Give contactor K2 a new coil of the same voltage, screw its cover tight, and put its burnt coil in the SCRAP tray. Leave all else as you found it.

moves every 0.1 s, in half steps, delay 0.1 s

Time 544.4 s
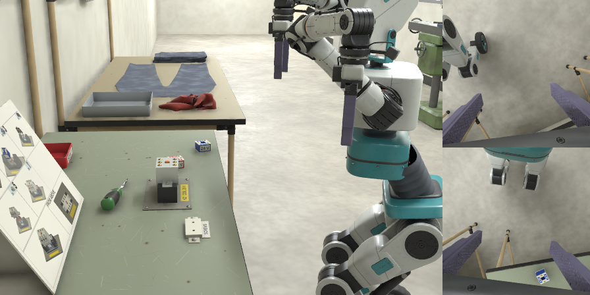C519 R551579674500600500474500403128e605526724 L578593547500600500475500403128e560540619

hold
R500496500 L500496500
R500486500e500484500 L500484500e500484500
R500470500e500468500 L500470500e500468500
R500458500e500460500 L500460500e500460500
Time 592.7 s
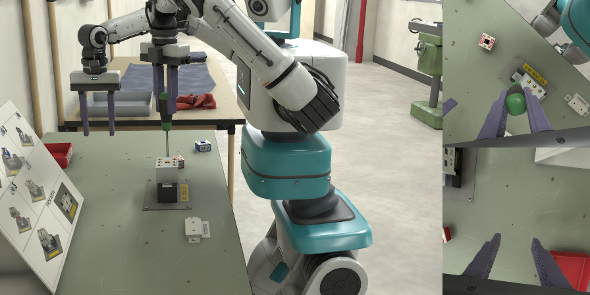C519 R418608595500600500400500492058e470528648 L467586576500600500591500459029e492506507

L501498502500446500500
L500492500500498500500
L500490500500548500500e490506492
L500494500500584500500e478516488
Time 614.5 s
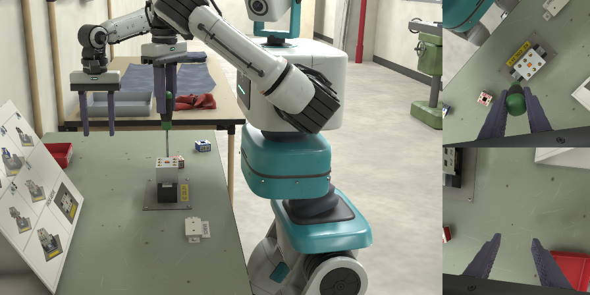C519 R418608595500600500400500492058e470528648 L467586576500600500462500407028e484514503

L501504502500396500500
L501504502500396500500
L500504500500396500500
L500504500500394500500e516484507
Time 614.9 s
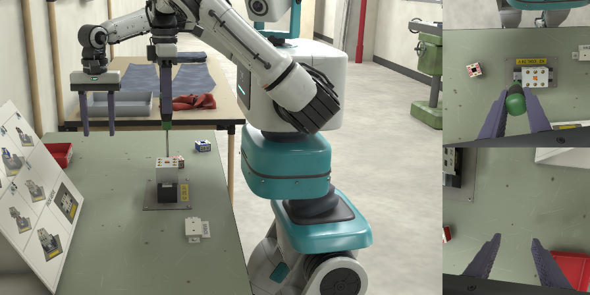C519 R418608595500600500400500492058e470528648 L467586576500600500539500408028e489509505

L500504500500394500500e504496502
L502504499500404500500
L500504500500440500500
L501504502500478500500
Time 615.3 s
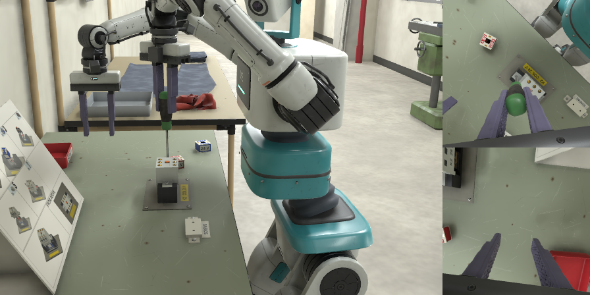C519 R418608595500600500400500492058e470528648 L467586576500600500586500450028e491507506

hold
L500504500500498500500
hold
hold
L500496500
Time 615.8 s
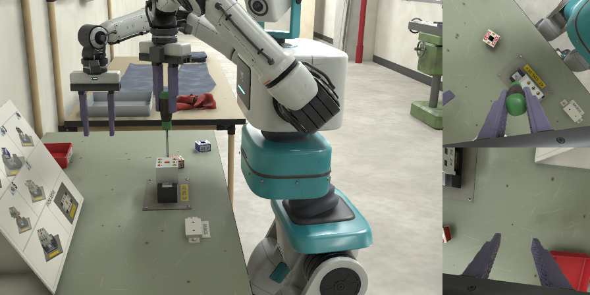C519 R418608595500600500400500492058e470528648 L467586576500600500587500451028e491507506

L500486500
L501476502
L501474502500502500500
L500478500500518500500
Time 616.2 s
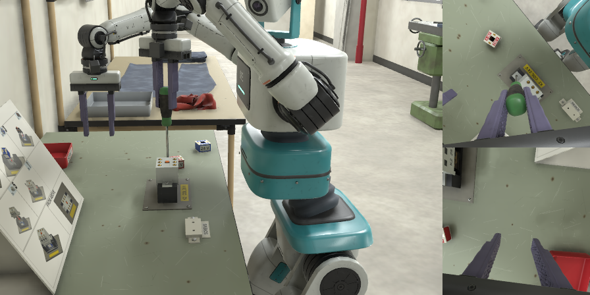C519 R418608595500600500400500492058e470528648 L467581576500600499587500451028e492506506

L500482500500538500500
L500478500500564500500
L499472498500588500500e485514491
L498470497500600500500e485516491
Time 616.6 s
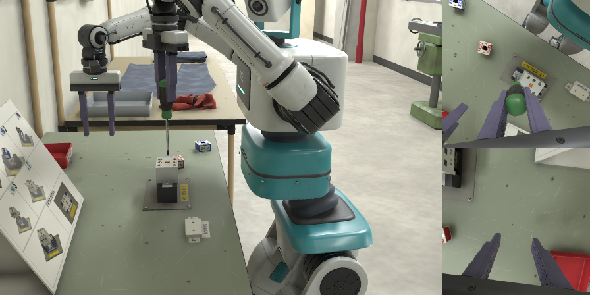C519 R417608595500600500400500492058e470528648 L467576576499600500555500416028e489508504

L500474493500604500500e481518488
L502484480500606500500e480520475
L503496467500608500500e477524463
L504500460499608498500e476526458
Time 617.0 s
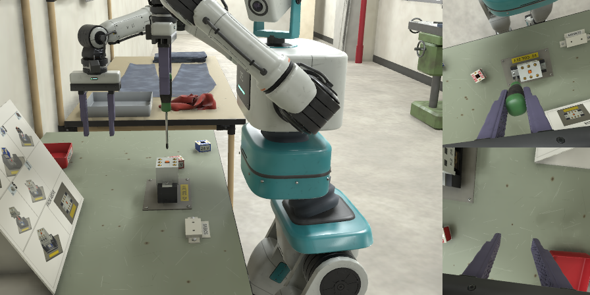C519 R418608595500600500400500492058e470528648 L467573573499600501487500401028e486512501

L504500460499606498500e477528460
L504500460500606500500e480530460
L504500460500608500500e482530464
L504500460500608500500e483530466
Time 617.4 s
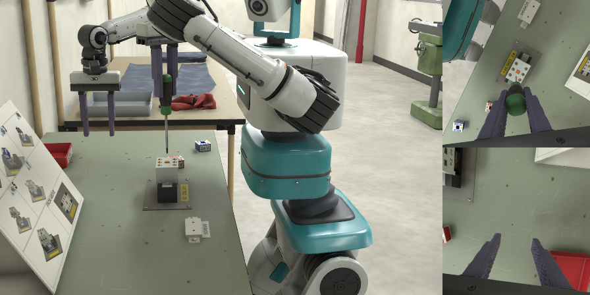C519 R418608595500600500400500492058e470528648 L468573563500600501413500451028e480520490

L505500462498606501500e486530469
L504500460498606501500e496514467
L504500460499608498500e504506465
L504500460499608498500e507502465
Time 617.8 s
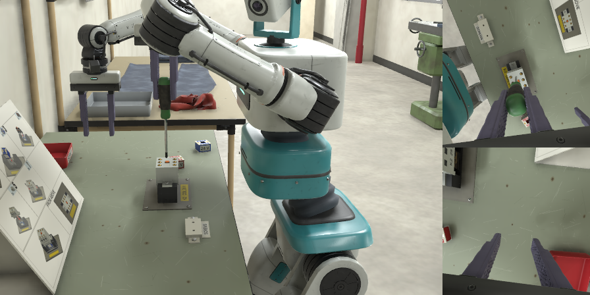C519 R418608595500600500400500492058e470528648 L469573554500600501405500530028e479524482

L503502463500606500500e508500467
L503516475500606500500e502508473
L503532489500606500500e487530487
L500542496500604500500e487530494
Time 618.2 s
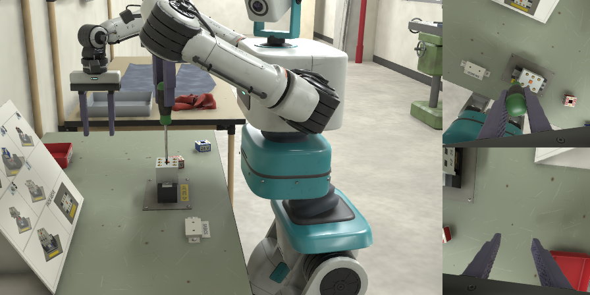C519 R418608595500600500400500492058e470528648 L469576548500600500457500590028e478527476

L499542498500598500500e491522494
L500530500500574500500e492518498
L501520502500546500500e493516500
L500510500500524500500
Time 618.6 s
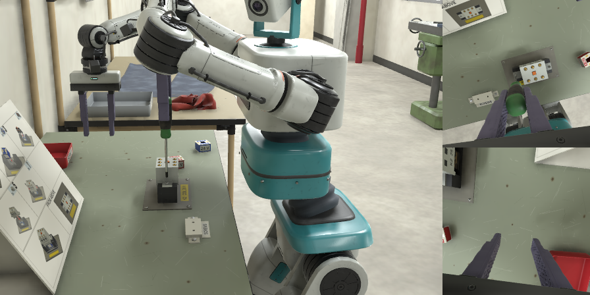C519 R418608595500600500400500492058e470528648 L469584548500600500512500599028e476531475

L500502500
hold
hold
L500508500
L500516500
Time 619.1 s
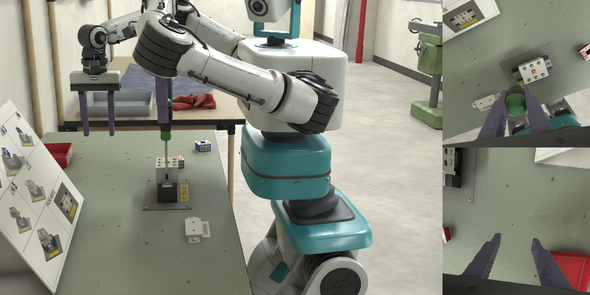C519 R418608595500600500400500492058e470528648 L469584548500600500516500599028e476532475

L500518500
L500514500
hold
hold
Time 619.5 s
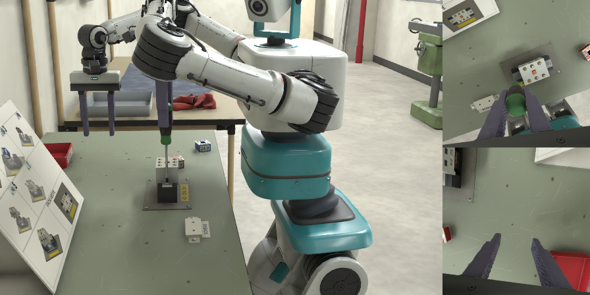C519 R418608595500600500400500492058e470528648 L469587548500600500516500599029e476533475

L500510500500456500500
L500510500500414500500e510480494
L500510500500400500500e513474494
L500510500500396500500e514474496
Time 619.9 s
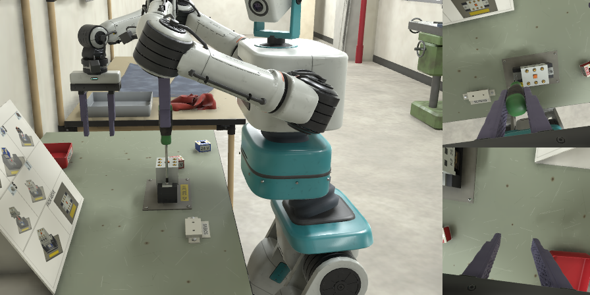C519 R418608595500600500400500492058e470528648 L469587548500600500475500597028e478529474

L501510502500396500500e515474498
L501510502500396500500e515474498
L500510500500396500500e515474498
L498510501502398499500e516474499
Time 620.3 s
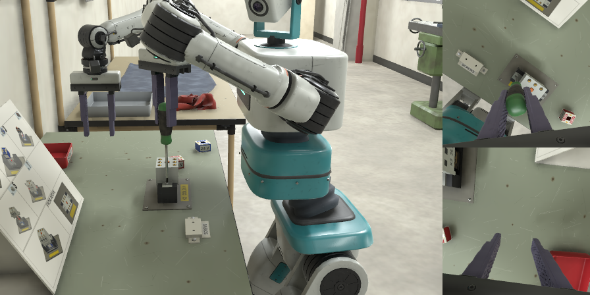C519 R418608595500600500400500492058e470528648 L469586548500600500413500550028e481523474

L498510501502398499500e517472501
L499510503500396500500e518472503
L501510502500396500500e519472505
L500510500500396500500e521470503
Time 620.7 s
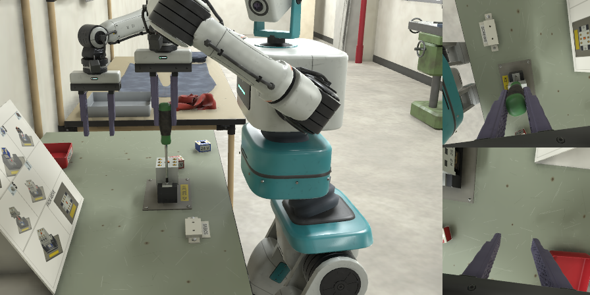C519 R418608595500600500400500492058e470528648 L469586548500600500403500474028e486516475

L500510500503396501500e522470505
L500510500501398502500e524470509
L498510501500398500500e525468513
L498510501502396499500e527468514
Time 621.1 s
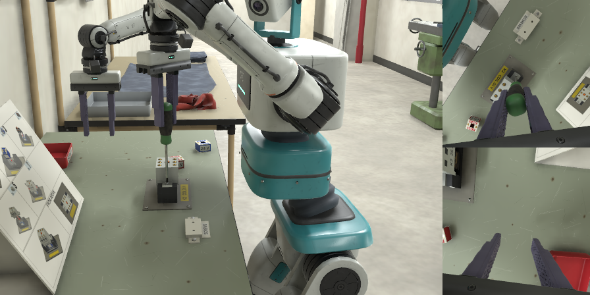C519 R418608595500600500400500492058e470528648 L469586548499600500449500414028e491509477

L500510500500396500500e528468515
L500510500501396502500e530468519
L500510500501396502500e531470520
L500510500500396500500e518484514
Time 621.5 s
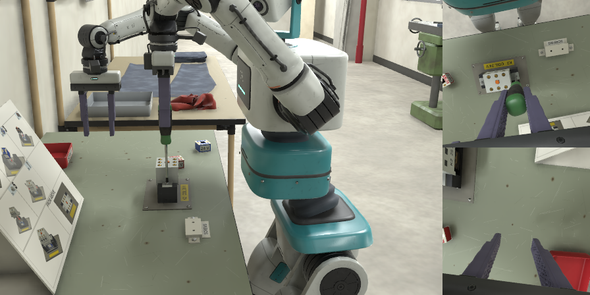C519 R418608595500600500400500492058e470528648 L469586548499600500526500403028e498502482

L500510500500398500500e506494506
L500510500500398500500e502496503
L500510500501396502500e501498502
L500508500501404502500e511490507
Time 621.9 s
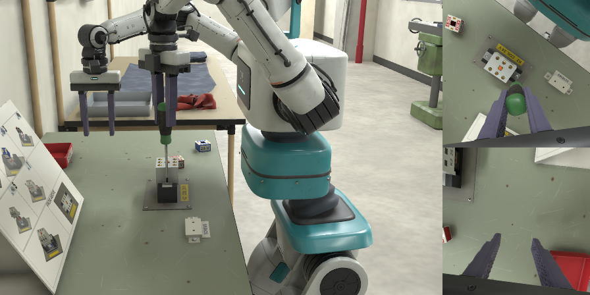C519 R418608595500600500400500492058e470528648 L469586548500600499586500449028e499500483

L500500500500448500500
L500492500500500500500
L500490500500550500500
L500494500502584499500e475524478
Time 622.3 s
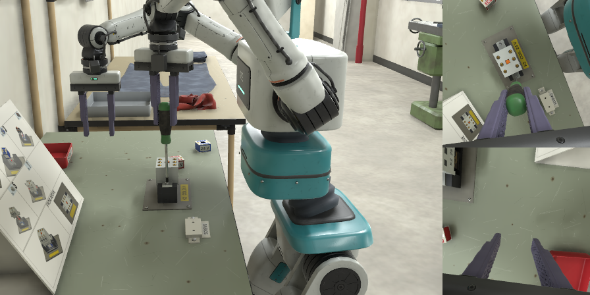C519 R418608595500600500400500492058e470528648 L469585548500600499596500470028e499500482

L498500501502598499500
L500500500500602500500
L500500500500602500500e471532483
L500500500500600500500
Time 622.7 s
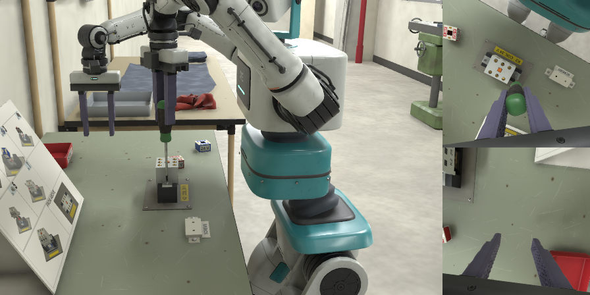C519 R417608595500600500400500492058e470528648 L469585548499600500549500413028e492508478

L500500500500602500500
L500500500500602500500e474532492
L500500500500602500500
L501500502500602500500e478530495
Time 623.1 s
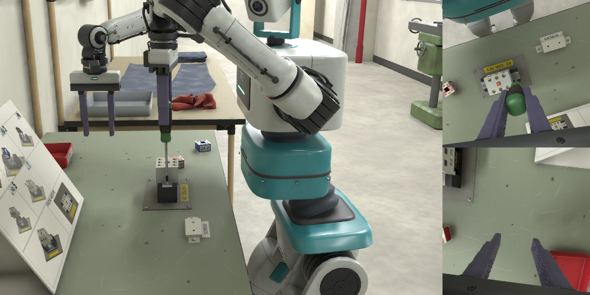C519 R417608595500600500400500492058e470528648 L469585548499600500483500401028e488513475

L501500502500602500500
L501500502500602500500
L500500500500602500500e486520500
L500500500500602500500
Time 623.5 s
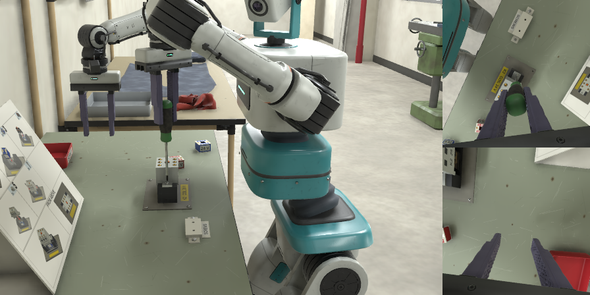C519 R417608595500600500400500492058e470528648 L469585549500600501413500451028e482522474

L500500500500602500500e487522501
L502500499500602500500
L500500500500602500500
L500500500500602500500e486526504
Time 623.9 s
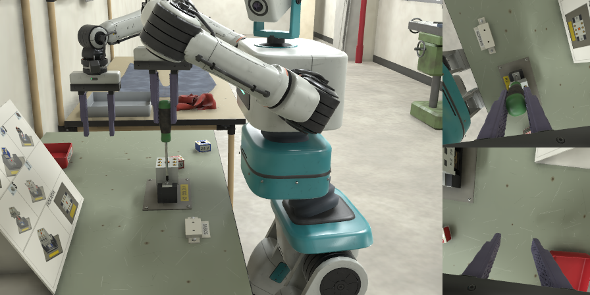C519 R418608595500600500400500492058e470528648 L469585548500600501404500526028e478528474

L500500500500602500500
L502500499500602500500
L500500500500600500500e488526503
L500500500500602500500e497506502
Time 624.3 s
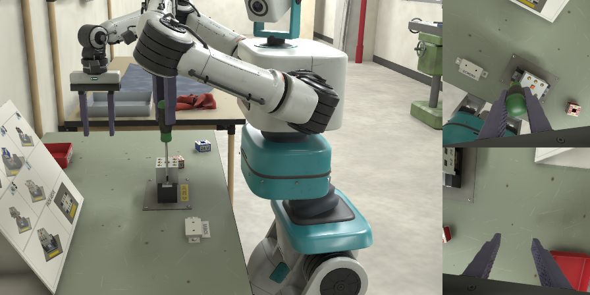C519 R418608595500600500400500492058e470528648 L469585548501600500450500587028e476534475

L500500500500602500500e500498500
L500500500500594500500
L500506500500558500500
L500514500500520500500
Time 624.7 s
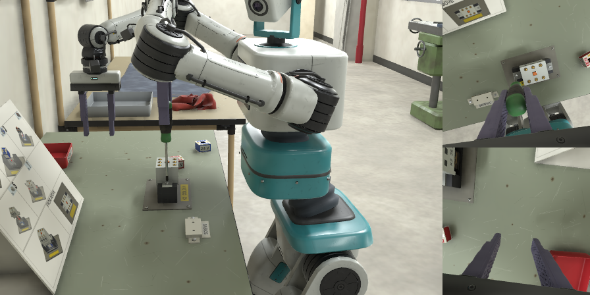C519 R418608595500600500400500492058e470528648 L469585548501600499519500598028e475536476

hold
hold
hold
L500504500500456500500e507486493
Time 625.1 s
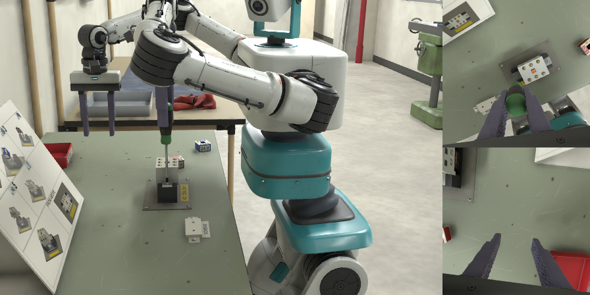C519 R418608595500600500400500492058e470528648 L469586548500600499523500597029e474536476

L500504500500412500500
L500504500500396500500
L500504500500394500500e515472493
L500504500500394500500
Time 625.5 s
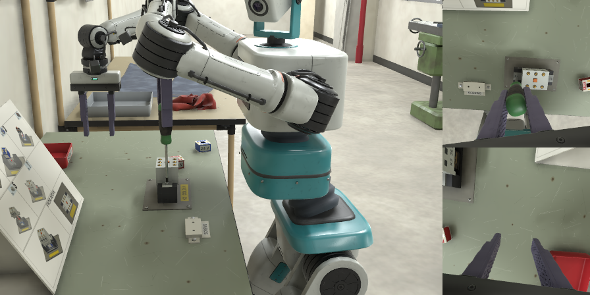C519 R418608595500600500400500492058e470528648 L469586548501600500453500588028e477530475

L501504502500394500500e516470495
L501504502500394500500
L500504500500394500500e518470498
L498504501500394500500
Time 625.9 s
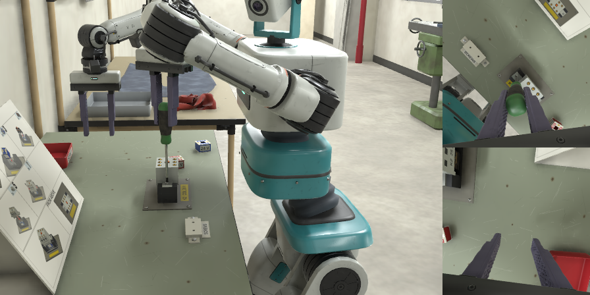C519 R418608595500600500400500492058e470528648 L469586548500600500404500528028e481524474

L498504501500394500500e519468500
L500504500501394502500
L500504500501394502500e523466502
L498504501500394500500
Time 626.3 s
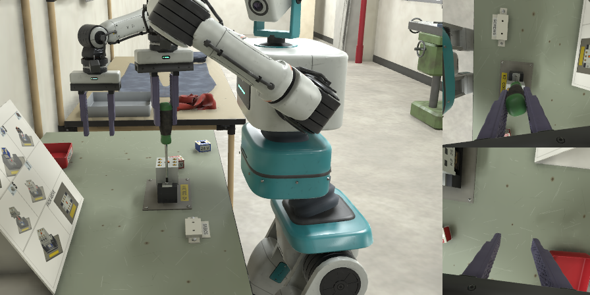C519 R418608595500600500400500492058e470528648 L469586548499600500413500451028e485517475

L498504501500394500500e524466509
L500504500501394502500
L500504500501394502500e528466511
L498504501500394500500
